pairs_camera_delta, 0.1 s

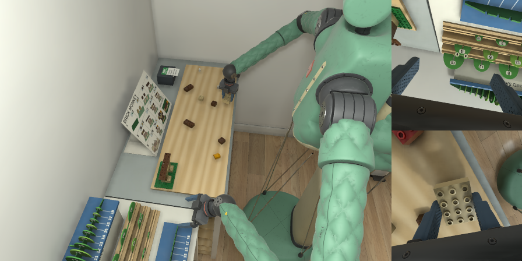R 203 -206 1854, 1 65 76, 88 36 -31, 47. L -45 343 1228, -74 28 61, -24 75 -62, 110. Base. Camera 2112, -1 -64 -77

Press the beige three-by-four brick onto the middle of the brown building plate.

R: position x=-28 y=+22 z=-41 rotation rx=+0.0 ry=-1.2 rz=-1.6 grip=-10 | L: position x=+0 y=+0 z=+0 rotation rx=+0.1 ry=+0.0 rz=+0.0 | base forward=+0 left=+0 turn_left=+0.0
